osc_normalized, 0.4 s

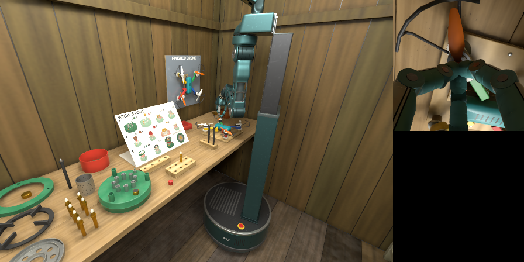R 262 -241 882, 1 -1 -100, -87 48 -1, 0, tips 0 -7 152, 7 4 153, -7 4 153. Base. Camera -160 1112 1352, 39 -83 -40, -90 -43 1

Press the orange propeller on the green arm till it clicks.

[0.018, -0.015, 0.091, -0.024, -0.021, -0.002, 1.00, 0.000, 0.000, 0.000, 0.000, 0.000, 0.000, 0.000, 0.000, 0.000, 0.000, 0.000, 0.000]
